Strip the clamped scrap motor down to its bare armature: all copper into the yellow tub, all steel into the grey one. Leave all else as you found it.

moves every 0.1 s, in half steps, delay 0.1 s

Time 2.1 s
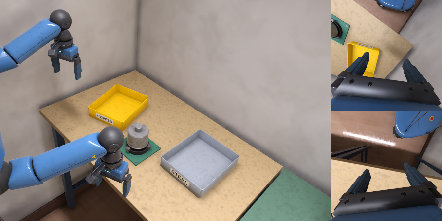C539 R475711400500600500407500537094e402667372 L415672509500600500407500537094e358639459

hold
B502498497
B507492489
B513484478
B519477467
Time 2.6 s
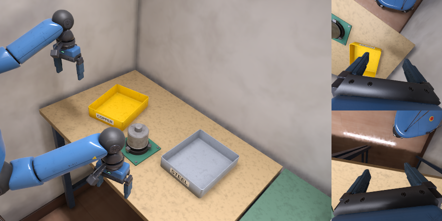C539 R479710397501600500409501541094e406667372 L422672508501600500409501541094e365639460

B524471458
B527466452
B529463448
B530462446
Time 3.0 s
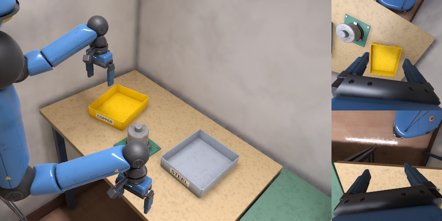C539 R500711384500600500415500553094e423667369 L461673502500600500416500553094e395639462

R497498497 B529463447
B527465450
B525469454
B521474462
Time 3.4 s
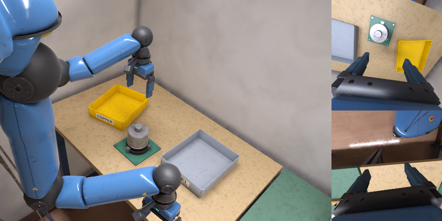C539 R519711365500600500425500566094e441667363 L499673488500600500425500566094e428639459

B516480471
B511487481
B505495492
hold
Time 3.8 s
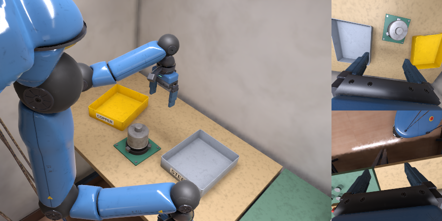C539 R527711356499600500429499571094e447667359 L514673480499600500429499571094e441639456

hold
hold
hold
hold
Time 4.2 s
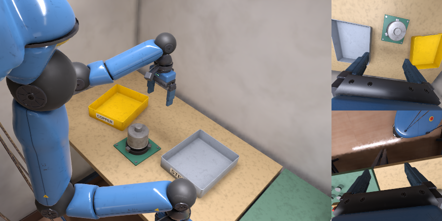C539 R525710357500600500429500571094e447667360 L511672481500600500429500571094e440639457

R499496520500498500460 L490516511 B500500500
R487488547500496500500 L468532528
R475482573502494498500 L439542544
R468480592502492498500 L421546553
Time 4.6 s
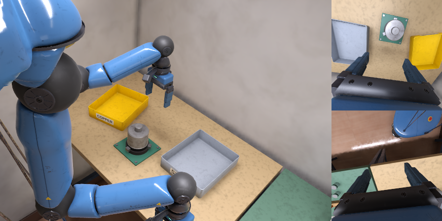C539 R523709366500600500427500569094e445667358 L506679486500600500429500571094e434644458

R469482601502490498500 L415548556
R471484601504490499500 L417544555
R473488599506488501500 L417540553
R475488599506488501500 L417536553
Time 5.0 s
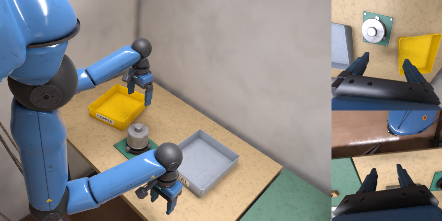C539 R516705389501600502422500562054e445666355 L486689499500600500429500571094e420653460

R475488601504488499500 L415534554
R471486601504488499500 L413530558
R469486603504486499500 L412526562
R471488603504486499500 L418522561
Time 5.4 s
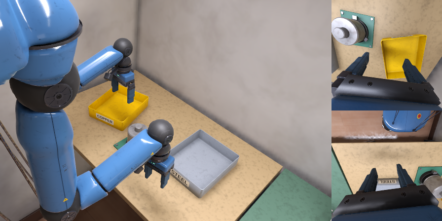C539 R510702411503600504416500554054e452667357 L467695512500600500429500571094e408658462

R473490603504486499500 L438516550
R475490601504486499500 L458510536
R475490601504488499500 L479504519
R475492601506488499500
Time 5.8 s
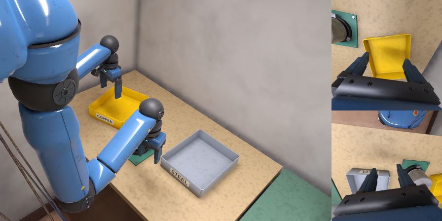C539 R504700431503600506411500546054e457667364 L457698520500600500429500571094e404659463

R473494601506488499500
R471494603504488499500
R471496603502488498500 L500500500
R473500601504490499500
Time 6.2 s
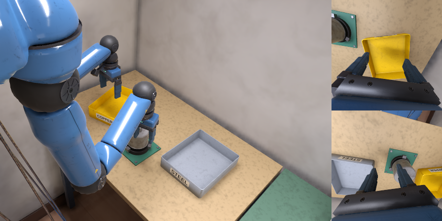C539 R498699454504599509408500538054e463665377 L457698520500600500429500571094e404659463

R476506594504492501500
R478512582502492500500
R486522555
R494532525502498500500
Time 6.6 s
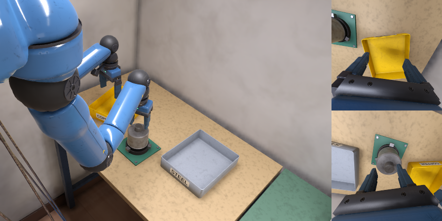C539 R492703474504599510405500532054e465660393 L457698520500600500429500571094e404659463

R499534508
R500530500
R500518498
hold
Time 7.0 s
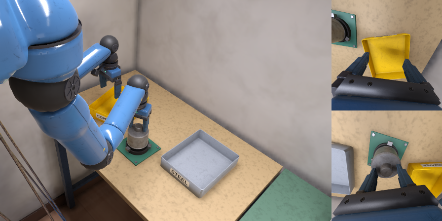C539 R492709475504599511405500532054e465660393 L457698520500600500429500571094e404659463

R500500500
hold
R500500500500500500460
R500500500500500500460
R500498500500500500460
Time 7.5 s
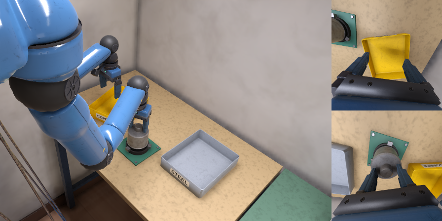C539 R492709475504599511405500532051e465660393 L457698520500600500429500571094e404659463

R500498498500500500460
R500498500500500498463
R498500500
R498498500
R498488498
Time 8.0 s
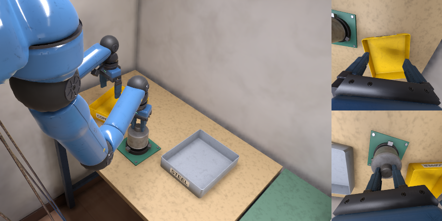C539 R492709475504599511405500532032e465660393 L457698520500600500429500571094e404659463

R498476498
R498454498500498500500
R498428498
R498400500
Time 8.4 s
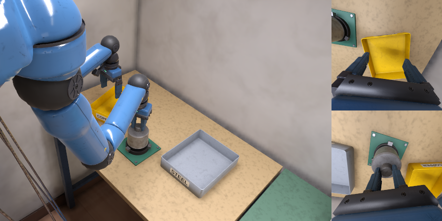C539 R492705475503599511405500531032e465660393 L457699521500600500429500571094e404659463

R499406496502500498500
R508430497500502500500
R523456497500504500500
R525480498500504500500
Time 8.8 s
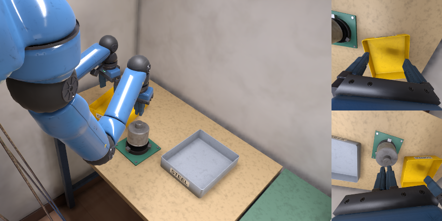C539 R494685474505599513405500533000e467658397 L457698520500600500429500571094e404659463

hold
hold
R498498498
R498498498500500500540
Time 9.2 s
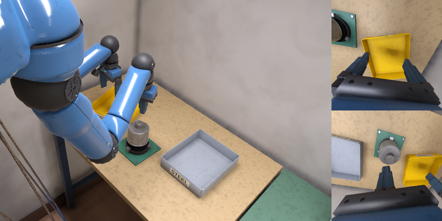C539 R496685474504599512406500533000e468658397 L457698520500600500429500571094e404659463

R498500500500500500540
R500500500500500500540
R502500500500500500540
R500500500500500500540
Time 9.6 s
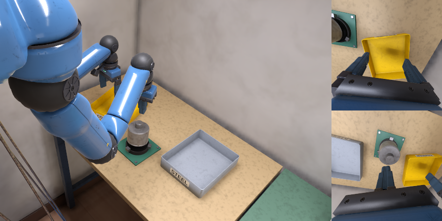C539 R496685474504599512406500533014e468658397 L457698520500600500429500571094e404659463

R498500500500500500540
hold
R500498500
R500502500
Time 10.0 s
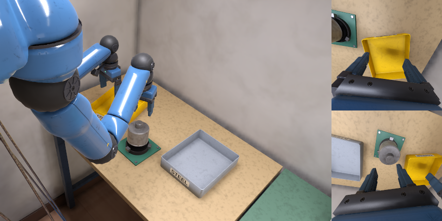C539 R496685474504599512406500533054e468658397 L457698520500600500429500571094e404659463

R496518501498500502500
R490538503493498503500
R485554506491498505500
R483562506489498504500
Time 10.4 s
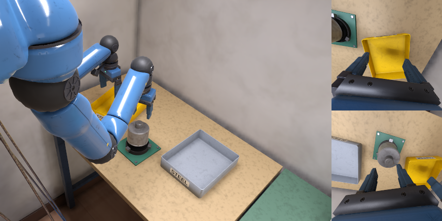C539 R494693475502600508405499533054e467657398 L457698520500600500429500571094e404659463

R490556503492498503500
R496544499496498501500
R498534500
R500526500
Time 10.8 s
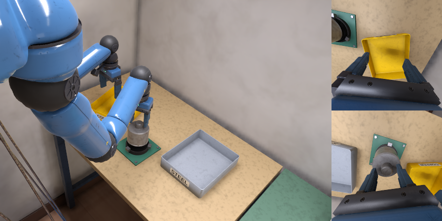C539 R492704475500600503405499531054e467657398 L457698520500600500429500571094e404659463

R500514498
hold
hold
hold
R500500500500500500460
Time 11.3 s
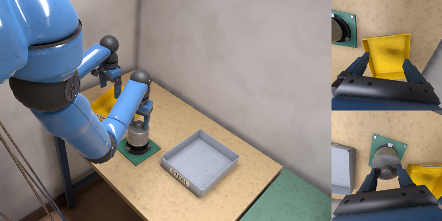C539 R492705475501600504405499531054e467658398 L457698520500600500429500571094e404659463

R500500500500500500460
R500498500500500500460
hold
hold
R500500500500500500460
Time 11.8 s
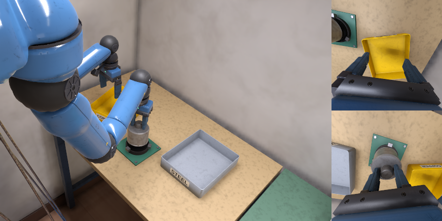C539 R492705475500600504405499531032e467658398 L457698520500600500429500571094e404659463

hold
hold
R498498500
R498488498507500497500
R499474496511500496500
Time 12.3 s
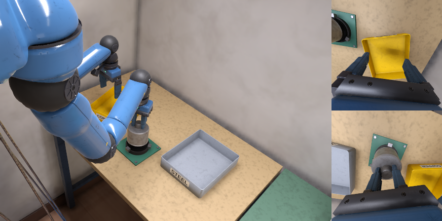C539 R492705475501600504405499531032e467658398 L457698520500600500429500571094e404659463

R499468496511500496500
R498462498508500497500
R498450498504500499500
R500438500
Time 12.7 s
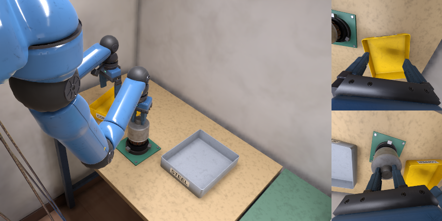C539 R492696474504599512405500531032e465659394 L457698520500600500429500571094e404659463

R504438501500502500500
R512448498
R538466489502506498500
R565484481502510498500
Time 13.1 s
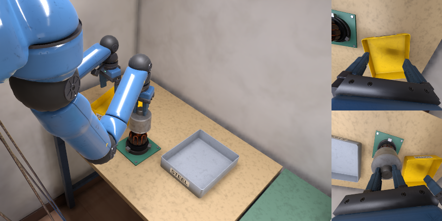C539 R496685473505599512406500534032e468658397 L457698520500600500429500571094e404659463

R586500476502514500500
R599510474500518500500
R601518472498520500500
R599522474498522500500
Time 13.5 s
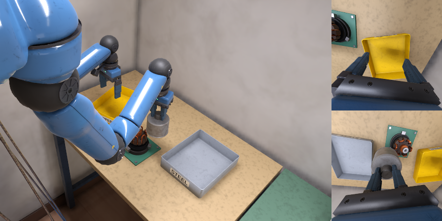C539 R517687468505599512411500546032e476656396 L457698520500600500429500571094e404659463

R595524474500522500500
R595526475500522500500
R595530474498522498500
R595532474500522498500
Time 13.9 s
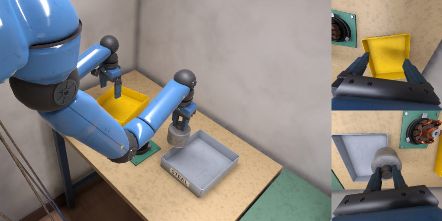C539 R538694462507599510420500560032e485653396 L457698520500600500429500571094e404659463

R593536475500522500500
R593540475500522500500
R588544477500520498500
R582548478500518498500
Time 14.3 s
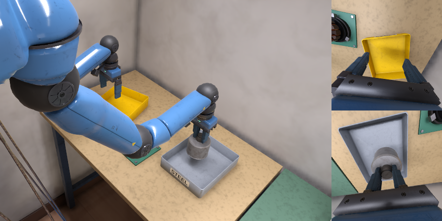C539 R559704457508599508431500572032e495647398 L457698520500600500429500571094e404659463

R567552482500514498500
R548552489500510498500
R523544493500506500500
R504530499
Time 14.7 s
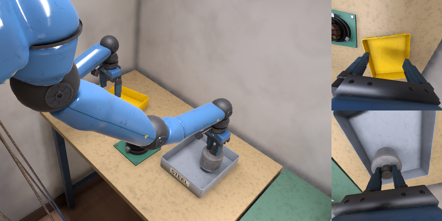C539 R570714454509599507437500578032e503641399 L457698520500600500429500571094e404659463

R498514502
hold
hold
hold
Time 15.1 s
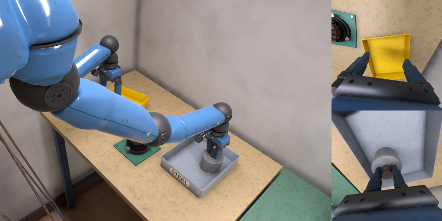C539 R570717454509599507437500578032e505639400 L457698520500600500429500571094e404659463

R500500500500500500513
hold
hold
hold
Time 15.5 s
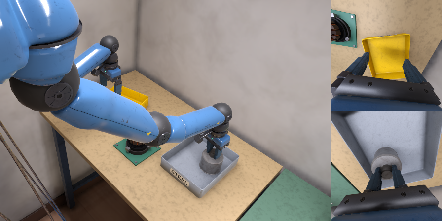C539 R571718454509599507437500578043e505639401 L457698520500600500429500571094e404659463

hold
hold
R498496500
R498478500
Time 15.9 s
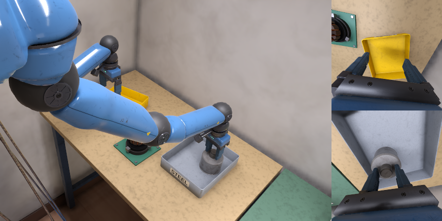C539 R570717454509599507437500578045e505639400 L457698520500600500429500571094e404659463

R496458499
R477452505500496500500
R454456511500492500500
R426462520498486502500
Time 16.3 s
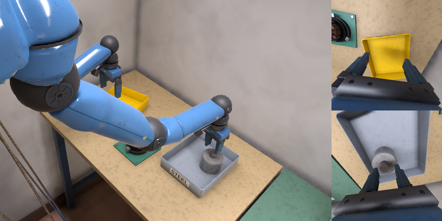C539 R565707455509599508435500576045e499645398 L457698520500600500429500571094e404659463

R405466525496482501500
R395474529496478501500
R393480529497476504500
R393484529497476504500
